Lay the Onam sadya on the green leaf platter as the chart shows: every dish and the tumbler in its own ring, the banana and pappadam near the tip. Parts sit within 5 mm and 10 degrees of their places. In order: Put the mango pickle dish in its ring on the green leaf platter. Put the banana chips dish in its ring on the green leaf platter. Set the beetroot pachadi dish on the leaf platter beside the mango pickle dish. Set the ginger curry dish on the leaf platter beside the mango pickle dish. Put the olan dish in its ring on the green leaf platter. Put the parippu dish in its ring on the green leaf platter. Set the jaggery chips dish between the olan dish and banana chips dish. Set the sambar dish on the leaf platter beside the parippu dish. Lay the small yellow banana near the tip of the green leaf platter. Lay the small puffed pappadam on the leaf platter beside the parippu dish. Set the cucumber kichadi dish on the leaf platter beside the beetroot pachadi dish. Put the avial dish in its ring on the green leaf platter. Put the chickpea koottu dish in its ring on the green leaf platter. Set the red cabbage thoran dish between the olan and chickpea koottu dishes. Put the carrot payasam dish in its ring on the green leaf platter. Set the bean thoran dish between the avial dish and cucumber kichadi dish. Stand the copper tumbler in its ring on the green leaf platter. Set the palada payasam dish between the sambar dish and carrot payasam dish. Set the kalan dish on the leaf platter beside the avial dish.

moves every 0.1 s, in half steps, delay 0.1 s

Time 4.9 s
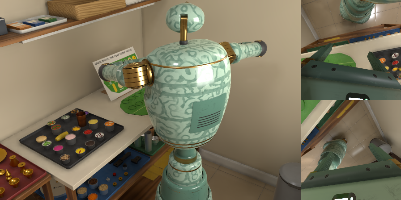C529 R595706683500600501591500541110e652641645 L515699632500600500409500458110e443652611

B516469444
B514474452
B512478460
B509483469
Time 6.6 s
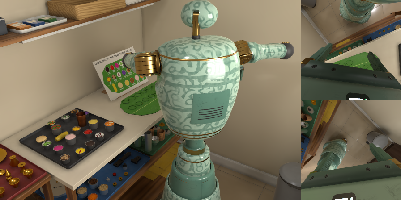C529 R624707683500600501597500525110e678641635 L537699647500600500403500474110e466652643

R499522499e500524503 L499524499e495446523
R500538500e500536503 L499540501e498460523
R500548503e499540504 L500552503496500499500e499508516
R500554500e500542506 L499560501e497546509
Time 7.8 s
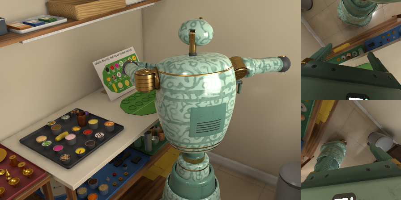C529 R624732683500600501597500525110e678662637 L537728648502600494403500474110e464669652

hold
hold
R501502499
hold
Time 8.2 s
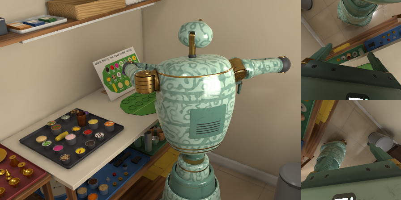C529 R624732683500600501597500525110e678662637 L537728648502600494403500474110e464669652

hold
hold
R500502497
hold
R500500500
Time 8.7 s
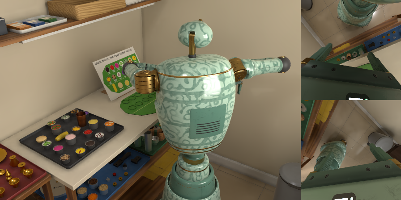C529 R624732683500600500597500525110e678662637 L537728648502600494403500474110e464669652

hold
hold
L487500499500500500460
L470500500500500500460
L449502502500500500460
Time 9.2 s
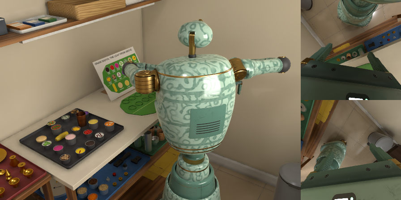C529 R624732684500600500597500525110e678662637 L535728648502600494403500474092e461669651

L431504501500502500486
L412504500501502501500e418508456
L400504499
L394506497
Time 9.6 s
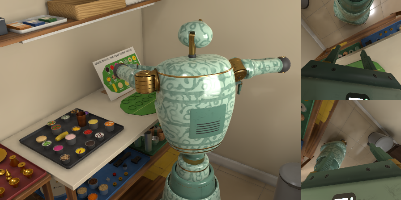C529 R624732683500600500597500525110e678662637 L518729648502600495403500475063e443670641

L394506491501502501500
L393506488
L393506486e424502405
L392506484501502501500e432502396
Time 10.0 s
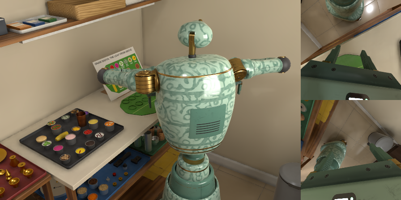C529 R624732683500600500597500525110e678662637 L495730647502600496403501476063e424670622

L395506481
L396506477
L397506473
L397506470500502503500
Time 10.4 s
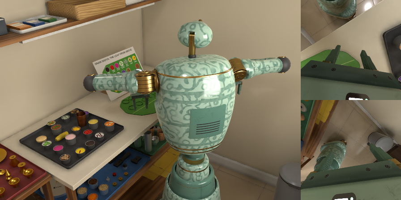C529 R624732683500600500597500525110e678662637 L471732642502600497403501477063e413668597

L400506467
L398506463501502501500
L401504460
L402504455
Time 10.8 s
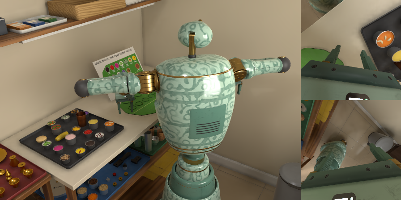C529 R624732683500600500597500525110e678662637 L446733633501600498402500478063e410662574

L402506453501502501500
L405506450
L407506447
L409506445
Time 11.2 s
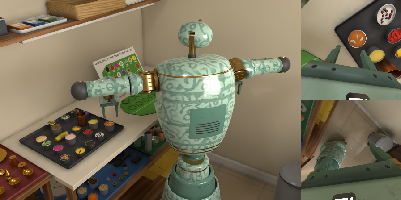C529 R624732683500600500597500525110e678662637 L427734624501600499402500479063e413655556

L412504445501502501500e521484443
L419504444
L429504447
L440506456
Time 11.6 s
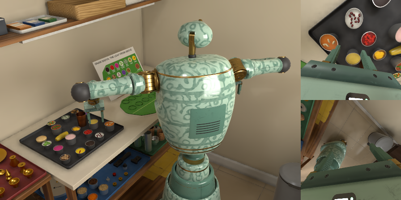C529 R624732683500600500597500525110e678662637 L408735611500600499402500480063e418652545

L452506466501502501500
L467510474
L481512485
L493506493
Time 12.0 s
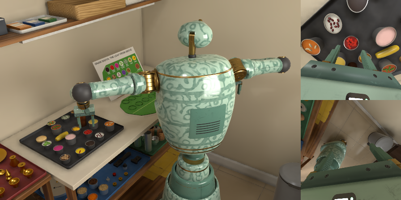C529 R624732683500600500597500525110e678662637 L399737604500600500402500481063e419651543

L499502499
hold
hold
L500498500
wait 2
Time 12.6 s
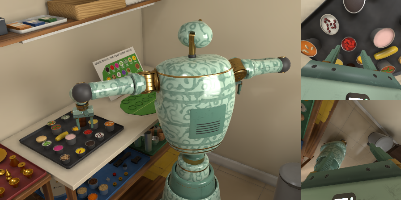C529 R624732683500600500597500525110e678662637 L398738604500600500402500481063e419651543

hold
hold
hold
L501500501
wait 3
L506508497
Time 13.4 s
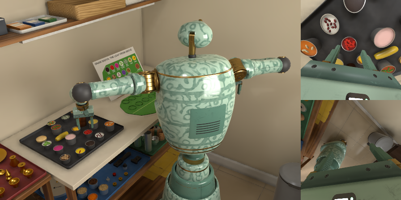C529 R624732683500600500597500525110e678662637 L399738604500600500402500481063e419651543

L511518494
L512530492
L511540494
L507534495e496512507
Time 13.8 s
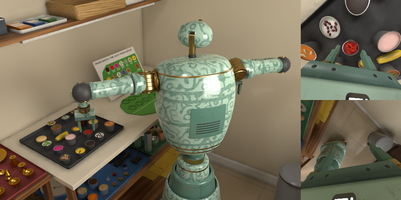C529 R624732683500600500597500525110e678662637 L401745603500600500402500481063e418652544

L503522497
L500512500
L499506499
hold
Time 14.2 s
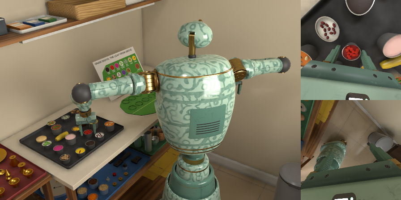C529 R624732683500600500597500525110e678662637 L401748603500600500402500481063e418653545

L500500500
L500500500500500500481
hold
hold
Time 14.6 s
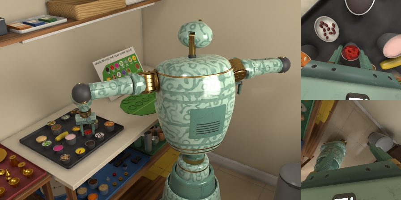C529 R624732683500600500597500525110e678662637 L401748603500600500402500481049e417653545

hold
L501500499500500500493
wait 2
L500500500
hold
L500498500500500500490
L500486500
L500470500
L501450501
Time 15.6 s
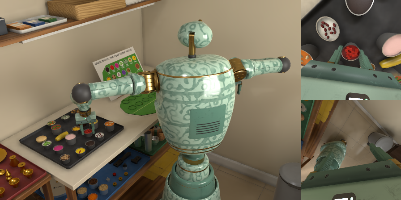C529 R624732683500600500597500525110e678662637 L401745603500600500402500481049e418652544

L503436508
L511436521500502500500
L520448537500506500500
L530468558499508499500
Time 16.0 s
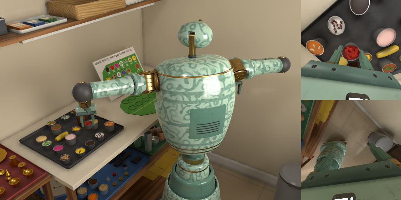C529 R624732683500600500597500525110e678662637 L404732607500600500401500483049e419650542

L538486576499510499500
L546494589500512500500
L550498593501512501500
L552500594503512500500
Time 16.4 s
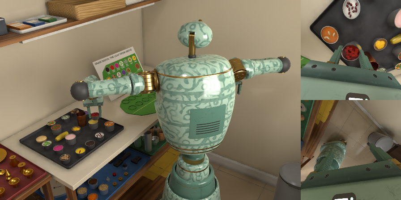C529 R624732683500600500597500525110e678662637 L413730626500600500400500491049e413655557

L550500596501514499500
L550498596500514500500
L550498596501512501500e495526602
L549500594501512501500
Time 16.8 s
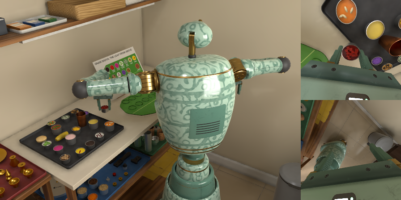C529 R624732684500600500597500525110e678662637 L424730647500600499400500501049e410663578

L550498596501512501500
L552500594501512499500
L549498594501514499500
L549500594501514501500
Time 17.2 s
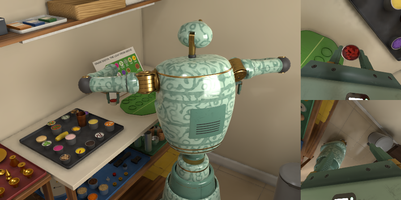C529 R624732683500600500597500525110e678662637 L435730669501600499401501511049e414667601

L549500594501512501500
L550498596503512500500
L549498594503512500500
L550500596501512501500
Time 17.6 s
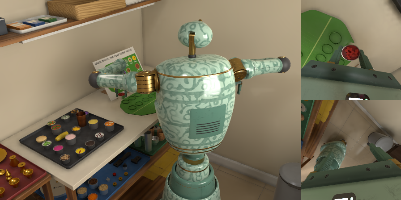C529 R624732683500600500597500525110e678662637 L446730690500600499402500520049e424669622

L549500594501512501500
L544500588503512500500
L541500579503512500500
L533508564503510500500
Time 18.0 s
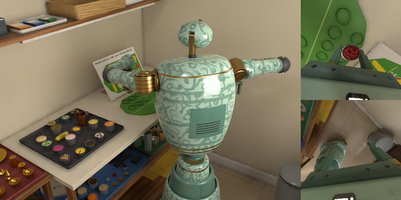C529 R624732684500600500597500525110e678662637 L457730710500600499404501529049e441671640

L524518547503506500500
L512524528
L503522511501502501500
L499512501
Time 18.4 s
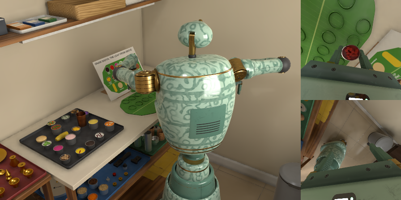C529 R624732684500600500597500525110e678662637 L461735717500600500405500532049e451673646

L499504499
hold
hold
hold
L493510496
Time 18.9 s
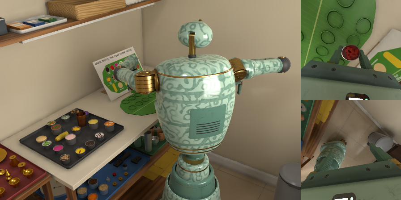C529 R624732684500600500597500525110e678662637 L460735717500600500405500533049e451673646

L488524492
L487540491
L490548493
L496542496
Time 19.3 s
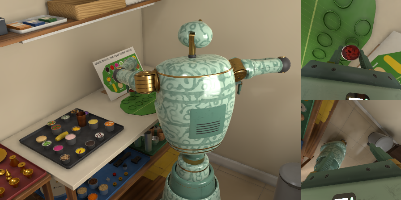C529 R624732683500600500597500525110e678662637 L458742715500600500405500532049e451677644

L499528499
L500516497
L499508499500500500514
hold
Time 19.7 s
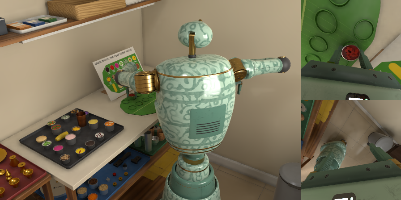C529 R624732683500600500597500525110e678662637 L458748715500600500405500532054e453679645

L500502500
hold
hold
hold
